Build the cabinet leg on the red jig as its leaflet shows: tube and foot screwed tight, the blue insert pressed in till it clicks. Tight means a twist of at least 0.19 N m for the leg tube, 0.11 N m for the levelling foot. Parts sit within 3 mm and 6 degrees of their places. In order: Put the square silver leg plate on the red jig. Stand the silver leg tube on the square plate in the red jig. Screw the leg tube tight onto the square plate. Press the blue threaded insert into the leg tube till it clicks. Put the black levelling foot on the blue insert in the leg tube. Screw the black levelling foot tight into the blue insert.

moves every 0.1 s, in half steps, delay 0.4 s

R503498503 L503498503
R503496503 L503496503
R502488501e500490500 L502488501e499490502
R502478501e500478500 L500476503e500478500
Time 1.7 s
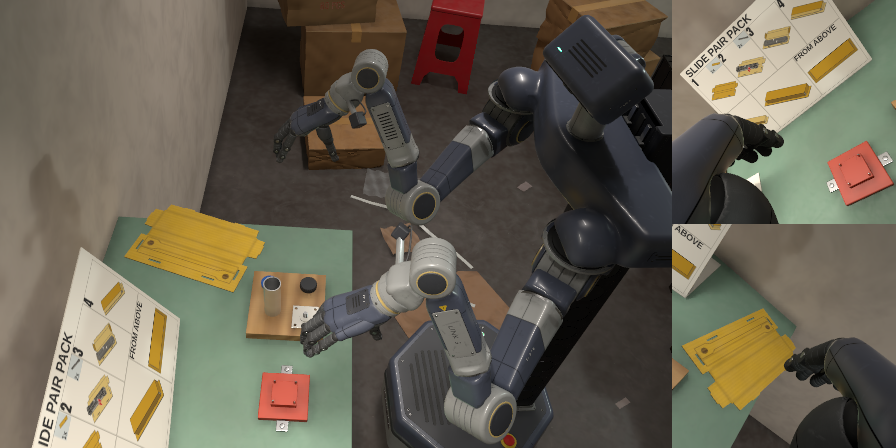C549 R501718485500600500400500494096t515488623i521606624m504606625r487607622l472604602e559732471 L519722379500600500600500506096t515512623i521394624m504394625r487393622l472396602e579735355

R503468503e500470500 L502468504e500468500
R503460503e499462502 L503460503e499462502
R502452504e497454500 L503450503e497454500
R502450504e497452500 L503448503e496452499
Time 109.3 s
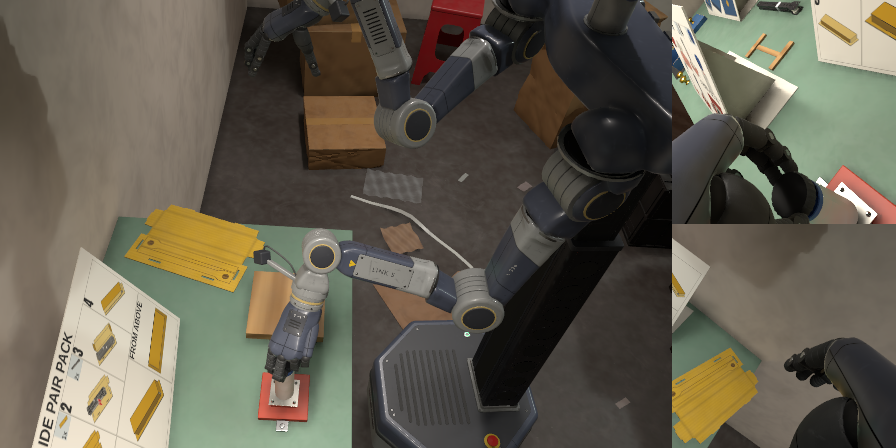C549 R488664484500600500400500494096t515488623i521606624m504606625r487607622l472604602e546678470 L495754384501600501547499589030t515476624i524431625m506431625r490460560l479460554e581724401

L502500501502600501500t501488497i499507498m500506498l500499499
L503500500500602500500r500499499
L502500501500606500500r500499499
L503500503500606500500t501485497m500507498
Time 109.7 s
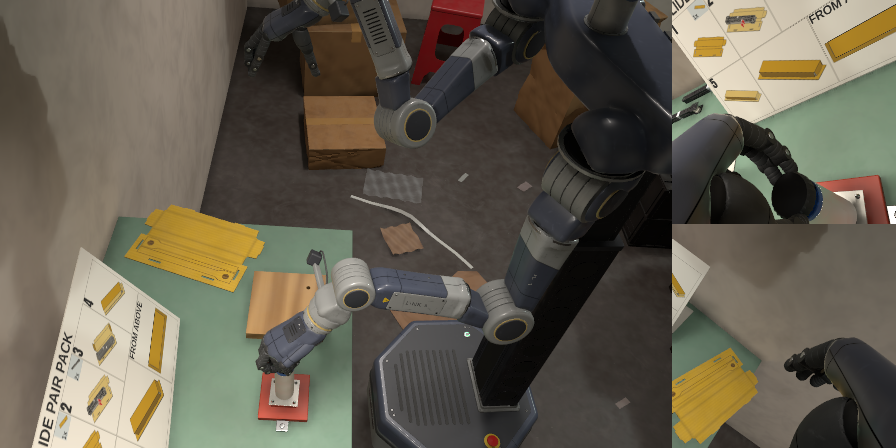C549 R488664484500600500400500494096t515488623i521606624m504606625r487607622l472604602e546678470 L495754384500600500596500529032t515477624i524430625m506431625r490459557l478459552e593727398

L503500503500606500500t501482496i499508499m500508498
L503500503501606498500t501481495i499509498
L505500504501606498500
L503498503500588500500t501483496i499508498
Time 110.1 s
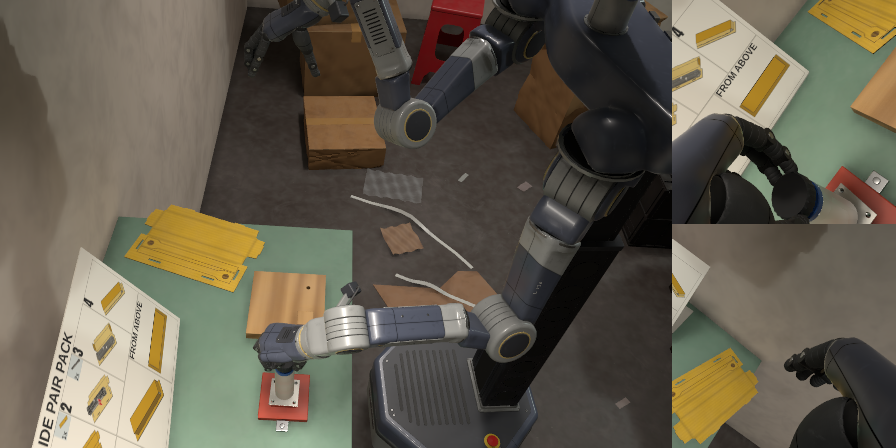C549 R488664484500600500400500494096t515488623i521606624m504606625r487607622l472604602e546678470 L494754384500600500588500453031t515477624i524431625m506431625r490458556l478459551e590723387

L503498503500564500500e440446481
L503498503500536500500t501484496m499507497
L504498501500514500500t501485497m499507498
Li499507499
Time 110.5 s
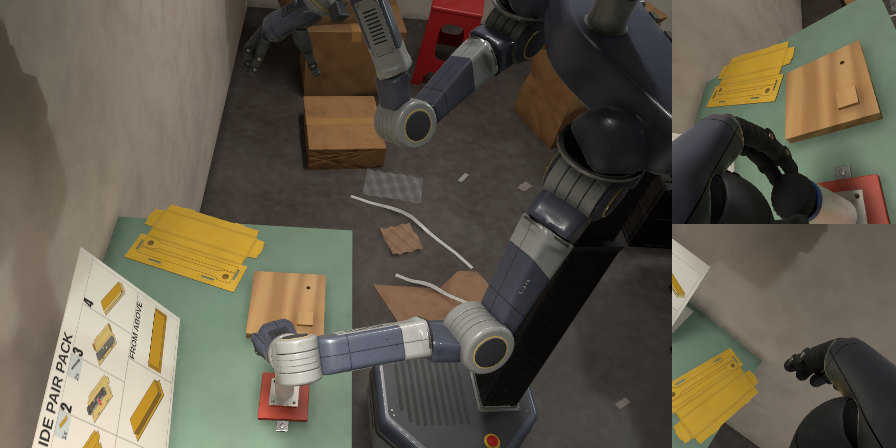C549 R488664484500600500400500494096t515488623i521606624m504606625r487607622l472604602e546678470 L495754384500600500528500404031t514476624i524431625m506431625r490457556l478459551e574711374

Lt501486497m500506498
L503498503500498500500t501488497i499506498m500505498
Lt500495499i500503499m500502499
L502500501500496500500t500501500i500499500m500499500
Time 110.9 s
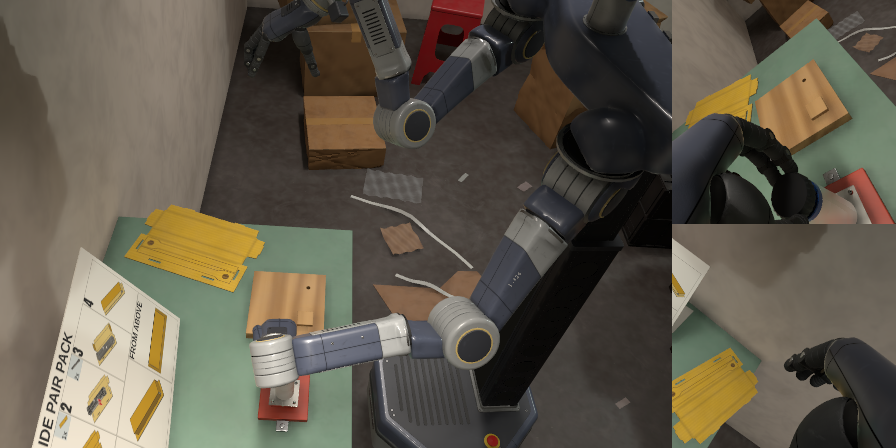C549 R488664484500600500400500494096t515488623i521606624m504606625r487607622l472604602e546678470 L495754384500600500505500400031t514477624i524431625m506431625r490457556l478459551e567704372

L502498501500484500500t500502500i500498500m500498500
L503498503500466500500t500503500i500497500m500497500
L503500503500440500500t501504500i500496500m500496500
L503500503500416500500t501505500i500495500m500495500r500500503l500501503
